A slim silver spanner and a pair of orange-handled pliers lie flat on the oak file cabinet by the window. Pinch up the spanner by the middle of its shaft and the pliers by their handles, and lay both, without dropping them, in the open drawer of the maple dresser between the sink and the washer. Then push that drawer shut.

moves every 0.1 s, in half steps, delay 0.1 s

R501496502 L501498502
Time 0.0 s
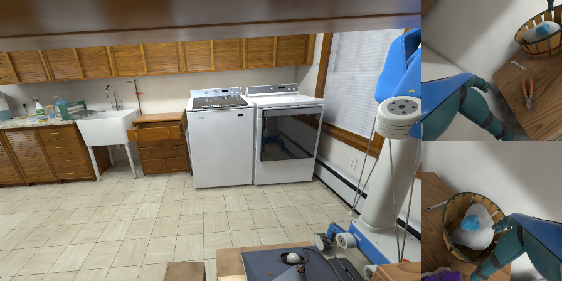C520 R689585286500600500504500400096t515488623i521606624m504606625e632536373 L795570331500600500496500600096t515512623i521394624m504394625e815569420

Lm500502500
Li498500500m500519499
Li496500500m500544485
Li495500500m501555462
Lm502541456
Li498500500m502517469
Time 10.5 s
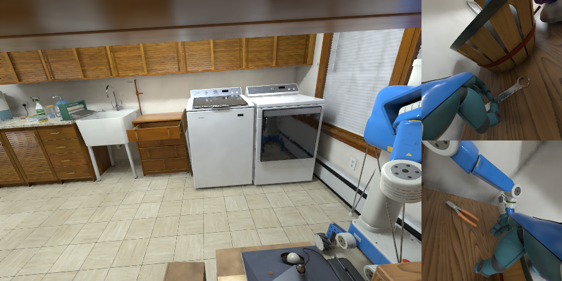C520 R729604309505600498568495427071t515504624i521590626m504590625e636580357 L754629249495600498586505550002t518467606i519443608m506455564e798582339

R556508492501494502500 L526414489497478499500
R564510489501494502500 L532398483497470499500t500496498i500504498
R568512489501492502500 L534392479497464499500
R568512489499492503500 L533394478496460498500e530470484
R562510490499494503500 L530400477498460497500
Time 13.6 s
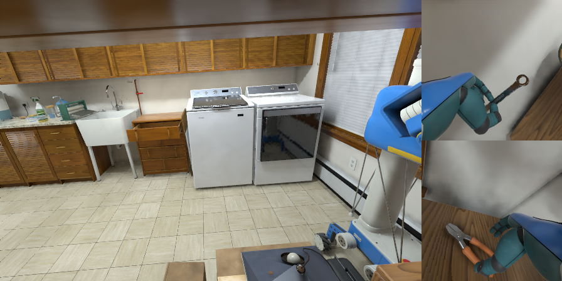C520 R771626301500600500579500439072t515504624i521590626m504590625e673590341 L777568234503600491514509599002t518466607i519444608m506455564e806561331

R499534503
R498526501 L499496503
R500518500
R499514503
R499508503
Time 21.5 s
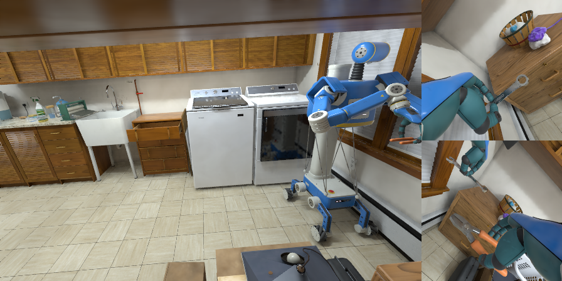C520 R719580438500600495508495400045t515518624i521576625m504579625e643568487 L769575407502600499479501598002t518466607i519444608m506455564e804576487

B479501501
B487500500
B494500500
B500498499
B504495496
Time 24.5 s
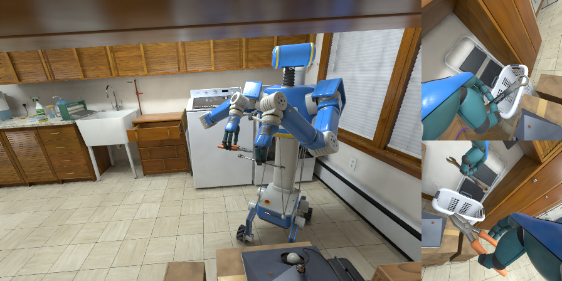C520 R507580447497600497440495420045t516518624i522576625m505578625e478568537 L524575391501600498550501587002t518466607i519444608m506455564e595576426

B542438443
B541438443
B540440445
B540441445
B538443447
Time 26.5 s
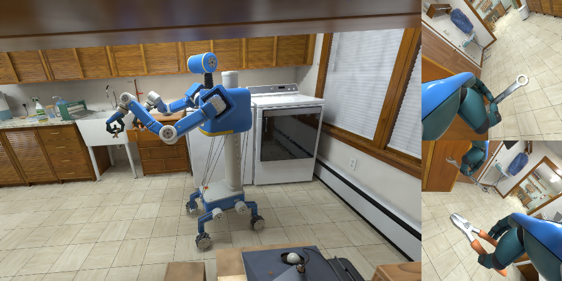C520 R368580560495600499405495469045t516518624i522576625m505578625e397568645 L349575504500600497591501542002t518466607i519444608m506455564e433576488

B504495495
hold
hold
hold
hold
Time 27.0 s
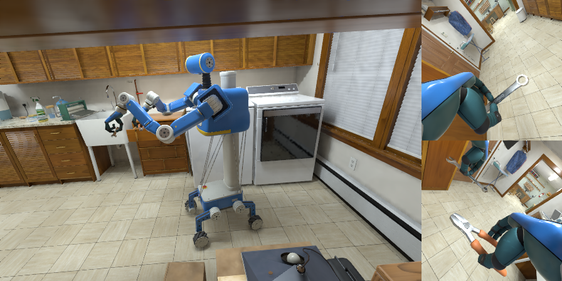C520 R366580563495600499405495470045t516518624i522576625m505578625e397568646 L347575507500600497591501541002t518466607i519444608m506455564e431576489

hold
hold
hold
hold
hold
B501501498
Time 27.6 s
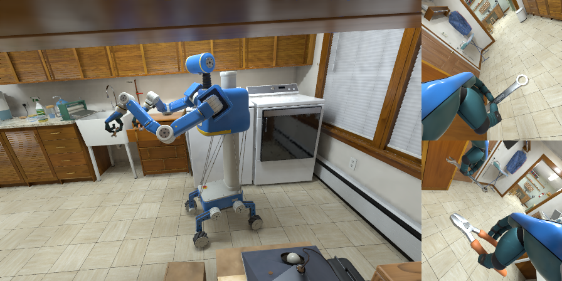C520 R366580563495600499405495470045t516518624i522576625m505578625e397568647 L347575507500600497591501541002t518466607i519444608m506455564e431576490

B505503494
B509506489
B513509484
B516511478
B520514473
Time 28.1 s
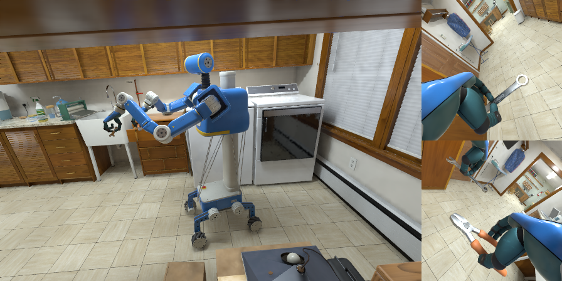C520 R363580565495600499404495474045t516518624i522576625m505578625e396568647 L341575509500600497593501538002t518466607i519444608m506455564e423576488

B524516468
B528518464
B532521459
B536523455
B539525450
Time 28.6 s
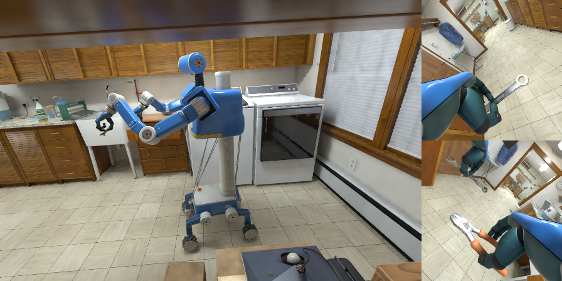C520 R352580571495600500401495487045t516518624i522576625m505578625e396568647 L323575518499600497597501525002t518466607i519444608m506455564e399576487

B542527446
B545529442
B549530438
Rt503527493i498483496m500491498 B551531436
B553532433
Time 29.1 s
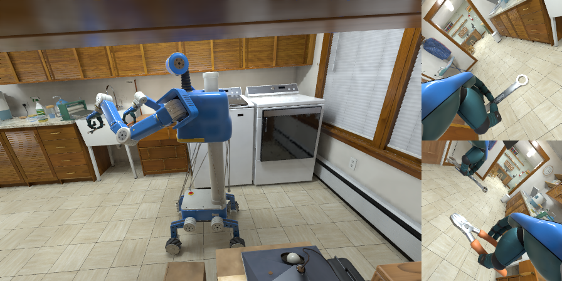C520 R333580584495600501401495511045t516518624i521576625m505578625e394568649 L293575540499600498600501501002t518466607i519444608m506455564e363576491

B555534430
B557535427
B560537424
B562537423
B564538420
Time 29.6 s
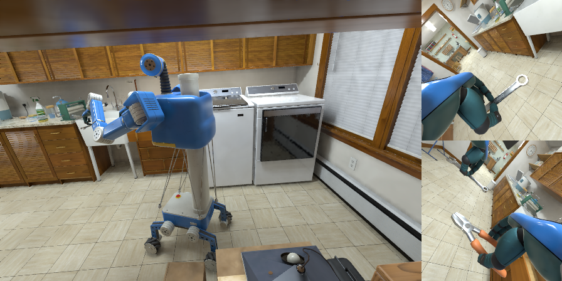C520 R318580602495600502406495535044t517518624i520576625m504578625e393568650 L269575570498600498597501477002t518466607i519444608m506455564e320576507

B564538419
B564539418
B566539417
B565539418
B565539418
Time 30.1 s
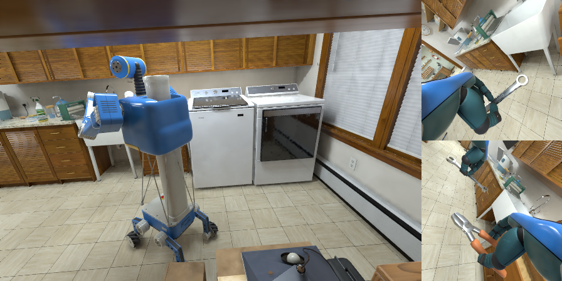C520 R307580629496600504421495561044t517518624i520576625m504578625e393568653 L249575613498600499586501449002t518466607i519444608m506455564e280576538

B565539418
Rt501527493 B565538419
B565539418
B562538421
B562537422
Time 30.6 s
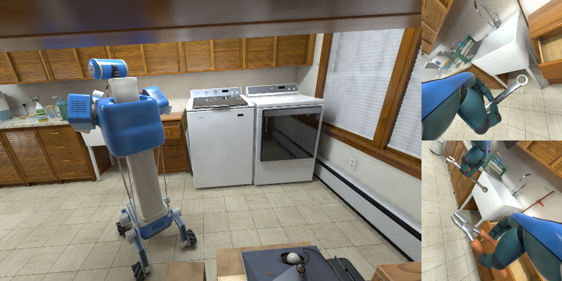C520 R303580659498600504443495582044t516518624i520576625m504578625e393568655 L244575660498600499567501425002t518466607i519444608m506455564e251576580

B561536424
B558535427
B556534429
B554533431
B551532435
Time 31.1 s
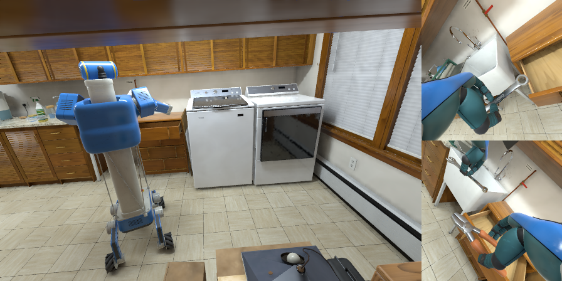C520 R309580685499600505468495595044t516518624i520576625m504578625e393568657 L252575703498600500543501410002t518466607i519444608m506455564e237576623

B548530438
B546528441
Rt500526493 B543527445
B539525450
B536523454
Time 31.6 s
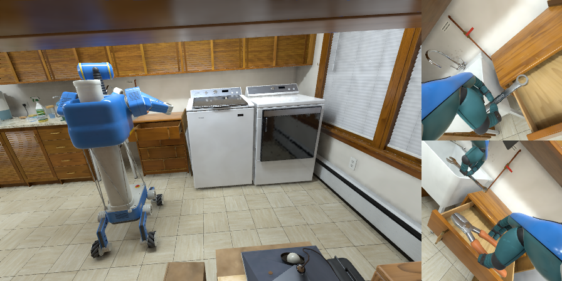C520 R318580705500600505490495599044t515518624i520576625m504578625e394568658 L267575735498600501523501403002t518466607i519444608m506455564e234576659

B532521458
B529519462
B525516468
B522514472
B518512476
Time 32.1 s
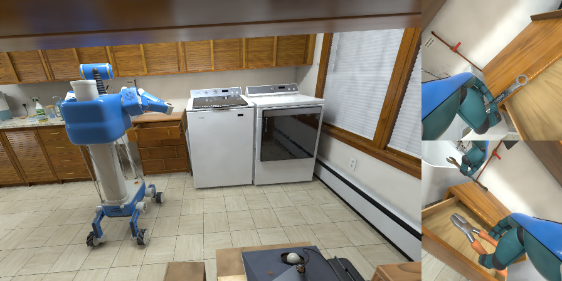C520 R327580717501600505505495600045t515518624i520576625m504578625e395568659 L281575754498600501508501400002t518466607i519444608m506455564e236576681

B513510482
B509507488
B506504493
hold
hold
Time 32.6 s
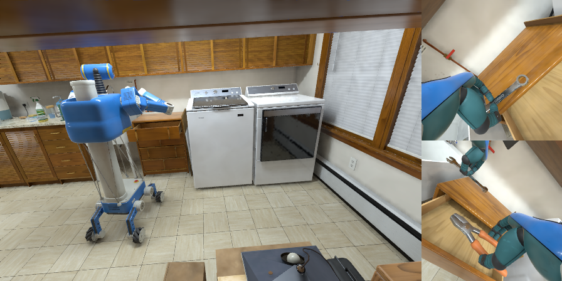C520 R329580720501600505509495599045t515518624i520576625m504578625e395568659 L285575759498600501503501400002t518466607i519444608m506455564e237576688

hold
hold
hold
R521510534500498500500 L504516488499498498500
R541524568497496499500 L512536477
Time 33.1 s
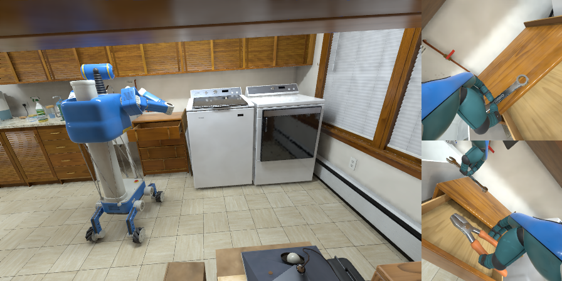C520 R330580720501600505508495600045t515518624i520576625m504578625e396568659 L285575759498600501504501400002t518466607i519444608m506455564e237577687

R556538588497496499500 L516552472499496498500e486530485
R555542586497494499500 L517558474499496498500e482528485
R553552583497494499500 L512572474498496497500e485538479
R547560577497494499500t503527493i500484497m500491498 L512582474498496497500
R538572563498496501500 L508594479498496497500
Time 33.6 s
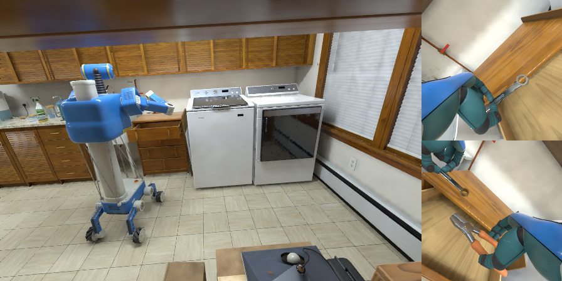C520 R344593743501600501504499600044t515518624i520576625m504578625e396570658 L289593752500600500507500400002t518466606i519444608m506455564e234587682

R530580550498496501500 L507602484498496497500
R522590533500496500500 L504610488e483540468
R512594523500496500500 L502608492499498498500e475528478
R507600515 L499608498e480526479
R502602515 L498608504e494528475
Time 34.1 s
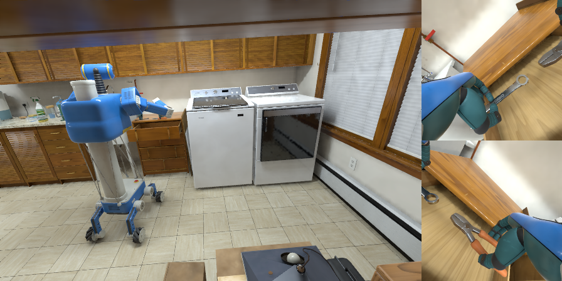C520 R349614751501600499501501600044t515518624i521576625m504578625e392578657 L291618749501600498509498400002t518466606i519444608m506455564e230597674

R500604519 L498608513e505522478
R498604524 L498608520e511512487
R498602527 L498602527e509496504
R497594530 L495594531e513490511
R497578525 L496576528e520492509
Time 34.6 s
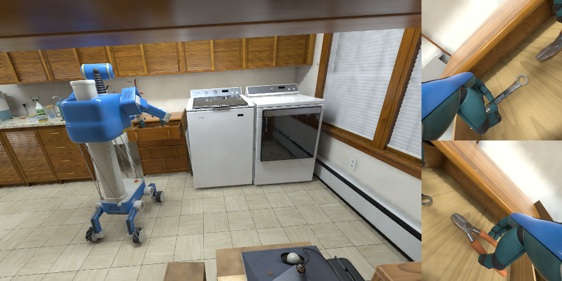C520 R350641757501600499500501600044t515518624i521576625m504578625e383586658 L291645754501600498509498400002t518466606i519444608m506455564e232598672

R496560521502500499500 L498562520
R498544513 L498544513
R497532507 L499534505
R498524501 L498524501
R498516501 L498518501
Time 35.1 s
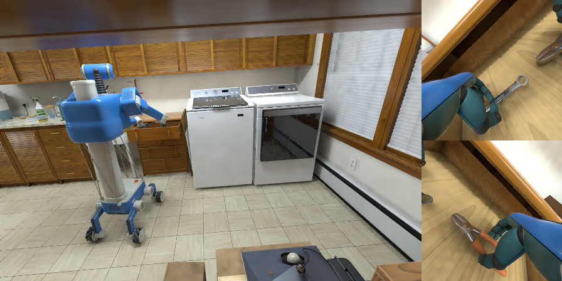C520 R349655762501600499500501600044t515518624i521576625m504578625e376589660 L291660759502600498509498400002t518466606i519444608m506455564e237598672

R499512498 L499512498
R497506499 L499508498
R499502498
hold
L499500498
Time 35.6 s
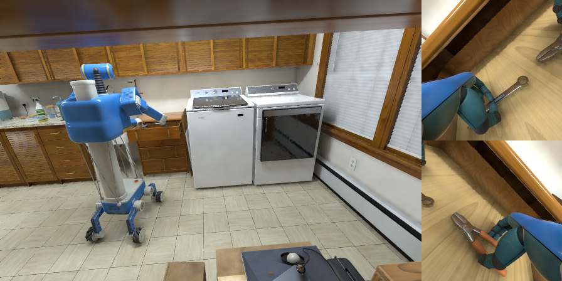C520 R349658762501600500500500600045t515518624i521576625m504578625e375590661 L291663759502600498509498400002t517466606i518443609m506455564e238598672

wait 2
R499498498t500514498i500491499m500495499 Lt500499499i500502499
Rt500499500i500499500m500499500 Lt500500501i500501500
Rt500498500i500502500m500502500 Lt500502500i500498500
Rt500496500i500504500m500504500 Lt500505501i500496500
Rt500489500i500510500m500510500 Lt499511500i499488499m500501502
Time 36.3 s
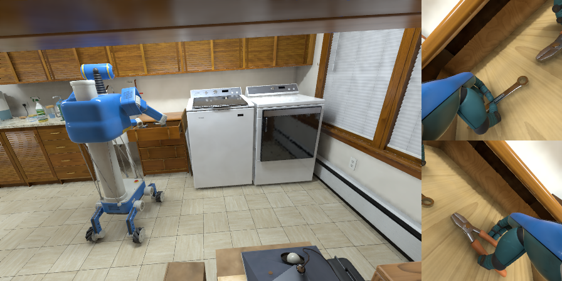C520 R349658762501600500500500600049t515515624i521578626m504580625e375590661 L291663759502600498509498400003t517467606i518441609m506455564e238598672

Rt500485500i500513500m500513500 Lt499510500i498484499m500501505
Rt500490500i500509500m500507500 Li498485498m500501507
Rt500497500i500503500 Li498490498m500500506
Li499497500m500500505
Li500503501
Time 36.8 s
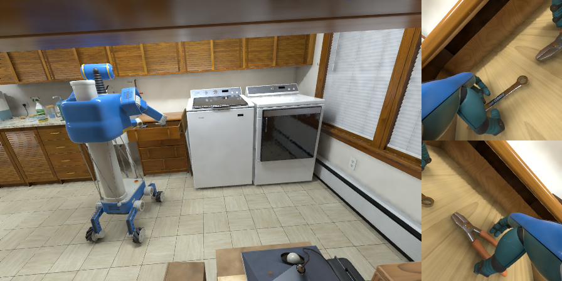C520 R349658762501600500500500600073t515503624i521591626m504591625e375590661 L291663759502600498509498400023t516477606i516423606m506457572e238598672

Li500505501
Li501505501
Li500504501
Li500502500
hold
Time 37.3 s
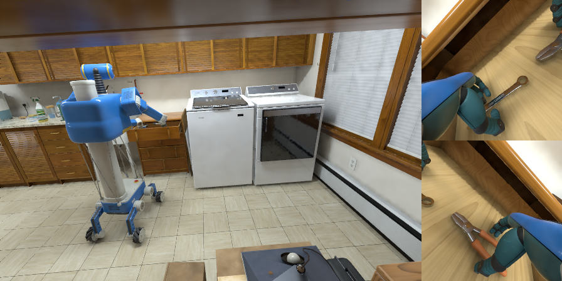C520 R349658762501600500500500600072t515503624i521590626m504591625e375590661 L291663759502600498509498400020t516478606i517429608m506457574e238598672

hold
R499494498 L499496498
R499490498 L499492498i500499500
R499484498 L499486498
R498478497 L499482498
R498472497 L498478497
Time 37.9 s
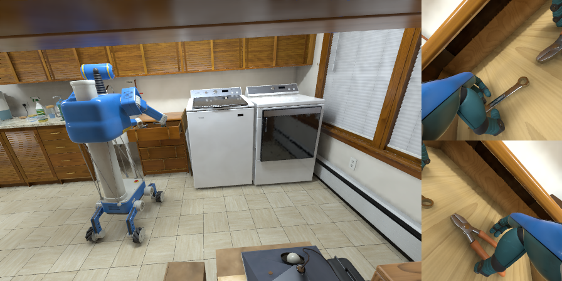C520 R349656762501600500500500600072t515503624i521590626m504591625e376590660 L291661759502600498509498400020t516478606i517428608m506457574e237598672

R500468496 L498474497
R499460494 L499468494
R498452489 L500462493
R499440482 L500452488
R499430475e537480492 L500440484
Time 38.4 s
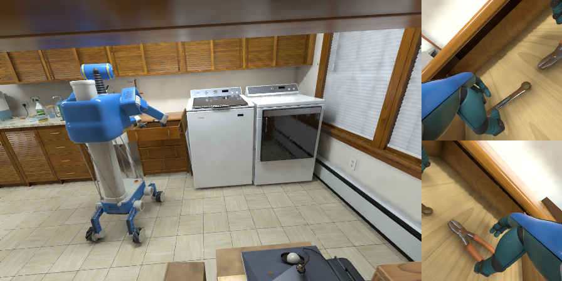C520 R349646760501600500500500600072t515503624i521590626m504591625e381588659 L291654758502600498509498400020t516478606i517428608m506457574e234598672

R496416467 L500426477
R494402459502500499500 L500414472e476492507
R491396450504498500500 L498408471e478486511
R488400442507498500500 L500408472e485484514
R483414426510498501500 L501410478
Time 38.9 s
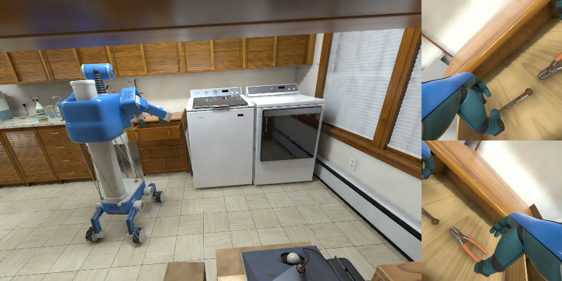C520 R348624750501600503500497600072t515503624i521590626m504591625e393582653 L291634752502600499509499400020t516478606i517428608m506457574e228597673

R479430412513498502500 L501416483
R478450399514498501500 L498424485
R478470390517496501500 L496432486498502501500
R477488385519496500500 L496436486500504500500
R477506385522496501500 L496436486501504502500
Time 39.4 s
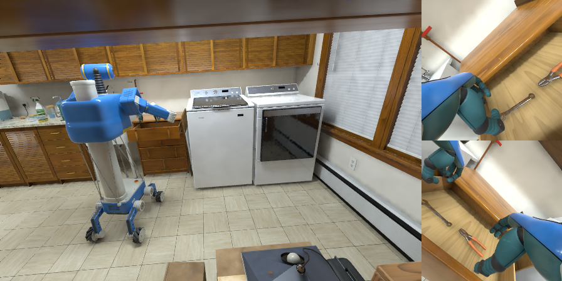C520 R343613725500598518497482598072t515503624i521590626m504591625e404584636 L291615748502600498508498400020t516478606i517428608m506457574e227593677

R476524391522498501500e523528407 L494436483501506502500
R472542396522498501500 L494436478501508502500
R469562407522498501500 L489436470501508502500
R469578425524498502500 L484438463501510502500
R472590449524498502500 L481444453500512500500
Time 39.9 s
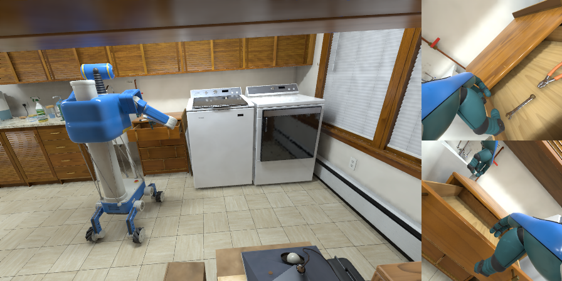C520 R336625702499593537496463593072t515503624i521590626m504591625e405594611 L289600742500600500502500400020t516478606i517428608m506457574e225590679

R474596473522498501500e460556426 L477452446500514500500
R480590494517498501500e459546452 L475462443500514500500e467500496
R487574510513500499500e464536475 L475476447498512501500
R494548513509500499500e472524489 L481486460498510501500
R497522507 L489492478
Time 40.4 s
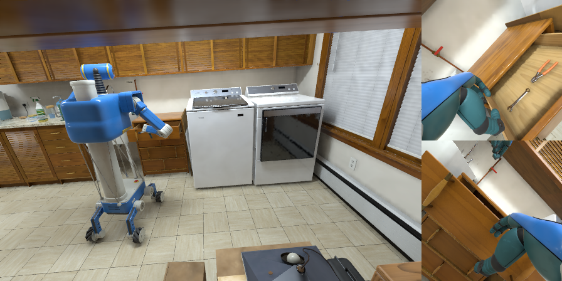C520 R332645701498587549495451587072t515503624i521590626m504591625e396605599 L284592729500600500491500400020t516478606i517428608m506457574e218591677

hold
R500496500
hold
hold
hold
R497496499 L497498499
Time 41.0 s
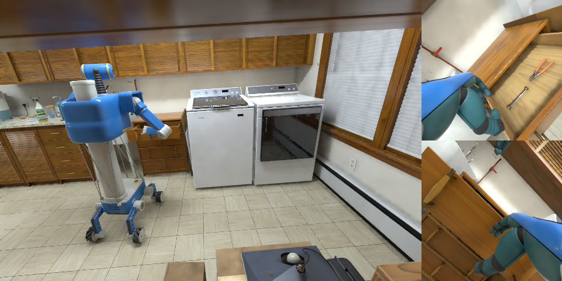C520 R332645702498587550496450587072t515503624i521590626m504591625e395605599 L283592729500600500490500401020t516478606i517428608m506457574e218591677

L498500501
hold
hold
hold
R498496513
R497496530
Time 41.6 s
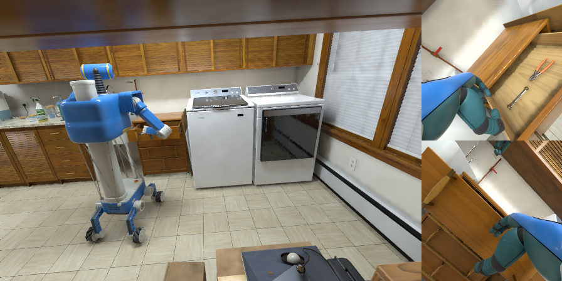C520 R332645702498587550496450587072t515503624i521590626m504591625e395606600 L283592729500600500490500401020t516478606i517428608m506457574e217591677

R497496546
R497498553
R496498566
R497498579e487500571
R496498586m500504500e486496577
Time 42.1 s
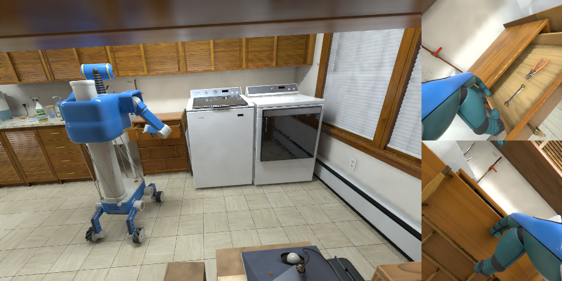C520 R331645717498586550496450586070t515503624i521590626m504587625e392607612 L283592729500600500490500401020t516478606i517428608m506457574e217591677

R495498587m500505500e483496576
R495498587e479496573
R495498587m501506500e476492573
R495498585m501506500e474490569
R494496586e472488569
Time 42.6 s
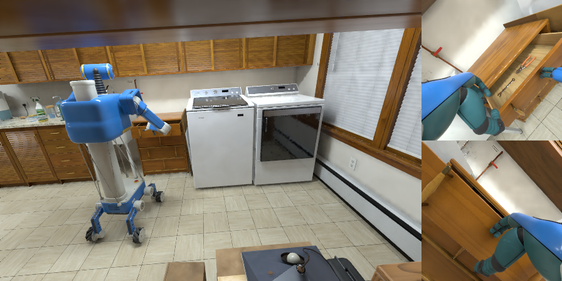C520 R330645738498587550496450587071t515503624i521590626m504589625e387606629 L283592729500600500490500401020t516478606i517428608m506457574e218591677

R494496586m501506500e467486569
R493496584e466484567
R494496579e467482562
R495496569e469482556
R495494554
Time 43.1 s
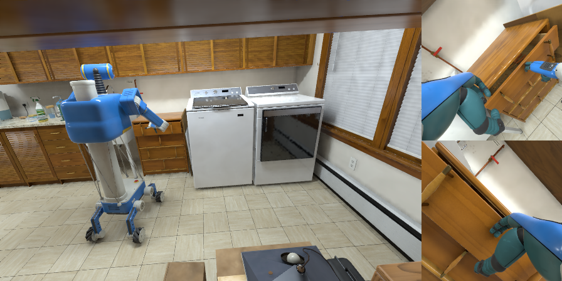C520 R329645758498587550496450587072t515503624i521590626m504590625e379602645 L283592729500600500490500401020t516478606i517428608m506457574e217591677

R495494543
R496496533
R497496525
R499496517
R498496513m500505500
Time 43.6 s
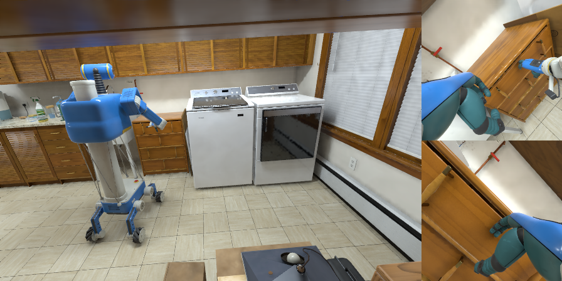C520 R329645766498587550496450587072t515503624i521590626m504590625e375600651 L283592729500600500490500401020t516478606i517428608m506457574e217591677

R499496510
R498496508
R499496505m500505499
R499496505
R498496504501500502500
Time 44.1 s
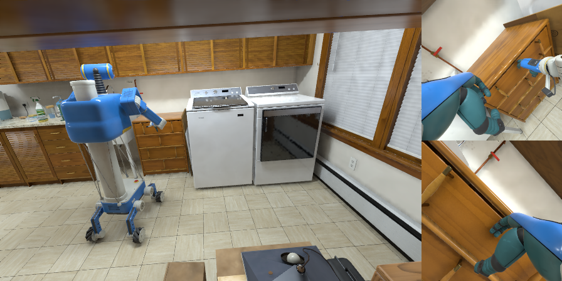C520 R329645768498587550496450587072t515503624i521590626m504590625e373600652 L283592729500600500490500401020t516478606i517428608m506457574e217591677

R498496504m500505500
R499496503
hold
R499498503
R500498504m500505500
hold
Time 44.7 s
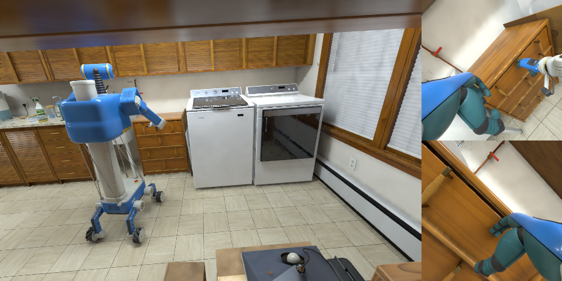C520 R328645769497586550496449586072t515503624i521590626m504590625e372600652 L283592729500600500490500401020t516478606i517428608m506457574e217591677

R500498504
R500498504
R500498507m500507500
R500500507m500508500
R500500507m500509500
R501500509m500510500
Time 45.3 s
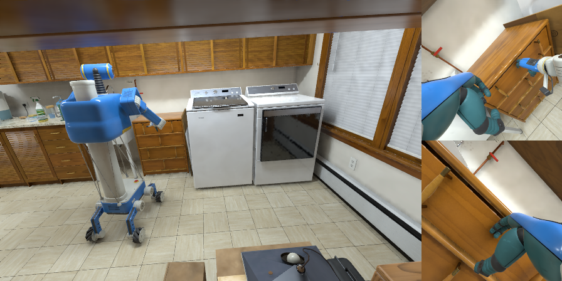C520 R328645769497586551496449586070t515503624i521590626m504587625e372600653 L283592729500600500490500401020t516478606i517428608m506457574e217591677

Rm500511500
R501502509m500513500
hold
Rm500515499
Rm500516499
Rm500517499
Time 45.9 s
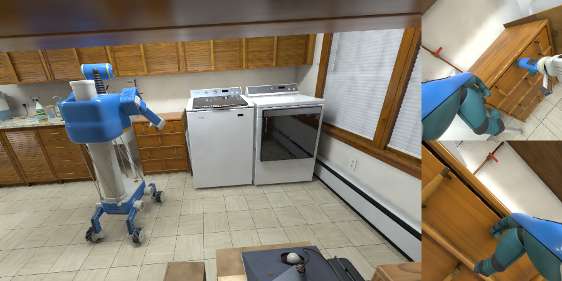C520 R329645769497586552496448585070t515503624i521590626m504586625e371600653 L283592729500600500490500401020t516478606i517428608m506457574e217591677

R501500495
R502498473495498499500m499518499
R507490446495498499500e548496471
R515480421493498500500
R522470405492500498500m500492501
R528460399490500499500m501488501
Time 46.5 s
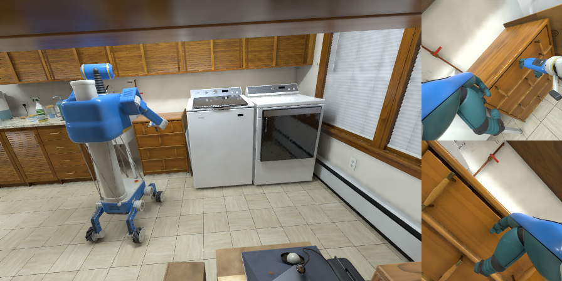C520 R331643758497587549496451587078t515503624i521590626m503603625e383600644 L283592729500600500490500401020t516478606i517428608m506457574e217591677

R532450399490500499500
R537442403490500499500m500495500e580462447
R534442414493498500500m500498500
R532444425495498499500
R522460447
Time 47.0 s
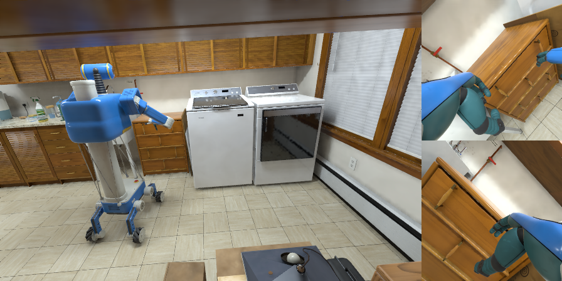C520 R339630735498590543495457590072t515503624i521590626m504591625e401592631 L283592729500600500490500401020t516478606i517428608m506457574e217591677

R509478473
hold
R499496498
hold
hold
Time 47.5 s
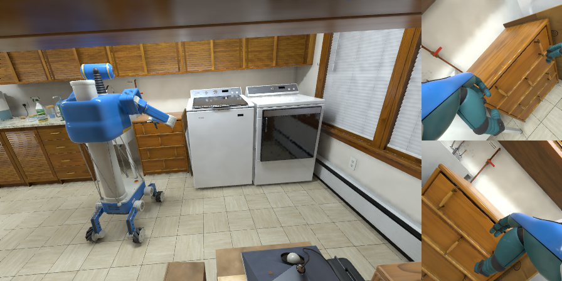C520 R341627730498591542494458591072t515503624i521590626m504591626e403590629 L283592729500600500490500401020t516478606i517428608m506457574e217591677

hold
hold
hold
hold
hold
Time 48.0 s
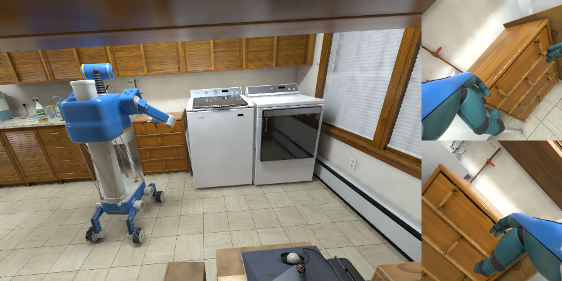C520 R341627730498591542494458591072t515503624i521590626m504591626e403590629 L283592729500600500490500401020t516478606i517428608m506457574e217591677

hold
